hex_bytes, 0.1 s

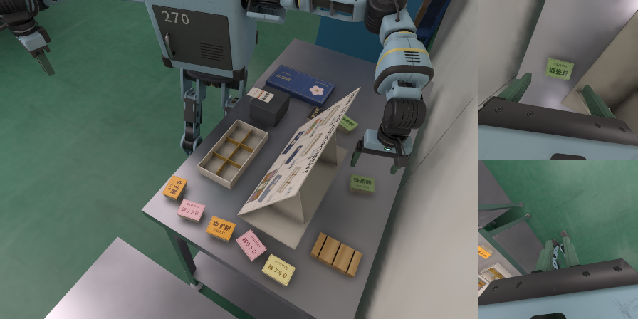R -578 559 765, -1 100 -2, -69 1 72, 20. L 383 705 508, 1 100 0, -97 1 25, 100. Base. Camera 1677, 0 80 60, 100 0 0

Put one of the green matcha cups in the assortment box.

800800800800800800D06802808870800800800174800800800
